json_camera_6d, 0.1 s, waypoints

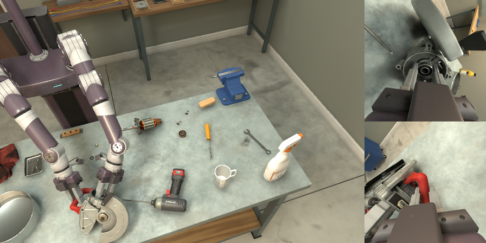R -427 324 1088, 30 91 30, -93 20 31, 22. L -322 303 1082, -34 93 14, -64 -12 -76, 38. Base. Camera 2007, -3 -62 -78
{"right": {"position": [-0.427, 0.324, 1.088], "rotation": [-0.216, 0.369, -0.904, -0.930, 0.203, 0.305], "gripper": 0.022}, "left": {"position": [-0.322, 0.303, 1.082], "rotation": [0.692, 0.341, -0.636, -0.639, -0.120, -0.760], "gripper": 0.038}, "base": [0.000, 0.000, 0.000]}

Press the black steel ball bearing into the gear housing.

{"right": {"position": [-0.427, 0.324, 1.088], "rotation": [-0.217, 0.373, -0.902, -0.929, 0.204, 0.309], "gripper": 0.000}, "left": {"position": [-0.322, 0.305, 1.081], "rotation": [0.694, 0.342, -0.633, -0.635, -0.125, -0.763], "gripper": 0.028}, "base": [0.000, 0.000, -0.001]}
